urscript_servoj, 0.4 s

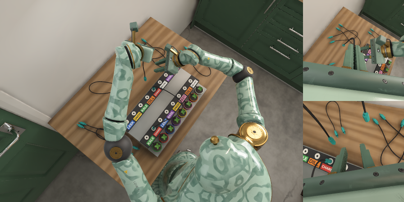R joints 86 50 -56 104 -125 81 -18, 618 -183 158, 51 47 -72, 69 -72 1, 30. L joints 125 -3 -72 44 -106 85 -29, 645 -114 359, 37 -60 -71, -84 -55 2, 3. Torso joints 225. Base. Camera 291 176 1030, 22 -24 -95, -63 -77 5
servoj([1.4932, 0.8742, -0.9740, 1.8182, -2.1751, 1.4159, -0.3088]) # right
rq_move(184) # right
servoj([2.1796, -0.0582, -1.2596, 0.7739, -1.8501, 1.4900, -0.5001]) # left
rq_move(248) # left
set_torso([0.225])
set_base([0.000, 0.000, 0.0000])

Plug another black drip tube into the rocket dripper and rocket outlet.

rq_move(245) # left
set_base([0.000, 0.000, 0.0001])
